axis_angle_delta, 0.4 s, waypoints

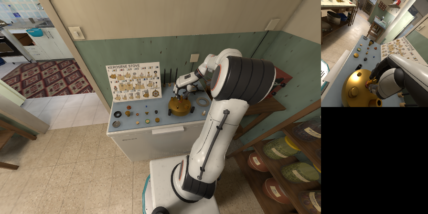R 559 -90 146, 0 0 -100, 25 97 0, 12, tips 20 48 177, 33 82 177, 8 80 177, -14 61 79, -31 59 72. Base. Head -8 50. Camera 18 144 708, 64 -9 -77, -14 -99 0

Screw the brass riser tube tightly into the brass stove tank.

position: -0.1 0.2 0.0; rotation: 0.01 0.00 -1.00 39.7; gripper: 0.0; thumb: 0.2 1.6 -0.4; index: -0.1 -0.5 -0.2; middle: 0.0 -0.5 -0.2; ring: 0.0 0.0 0.0; little: 0.1 0.0 0.0
base: 0.0 0.0 0.0
